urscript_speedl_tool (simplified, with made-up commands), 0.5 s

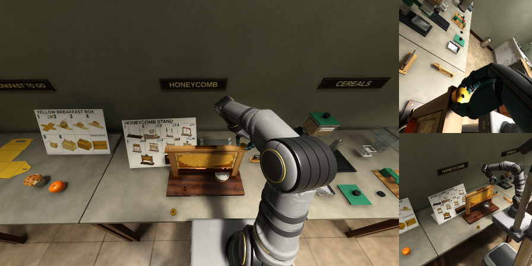R 195 485 407, -1 100 1, 94 1 -35, 22, tips 12 21 104, 20 55 105, 5 55 105. Base. Head 0 45. Camera 783, 0 71 71, 100 0 0

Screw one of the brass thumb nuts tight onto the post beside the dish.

speedl(in_tool([0.002, -0.001, 0.001, 0.01, 0.00, 0.12]), a=5)
rq_move(170)
set_thumb([-0.005, -0.036, 0.008])
set_index([0.003, 0.022, 0.005])
set_middle([0.000, 0.021, 0.005])
set_base([0.000, 0.000, 0.000])
set_head([0.00, 0.00])
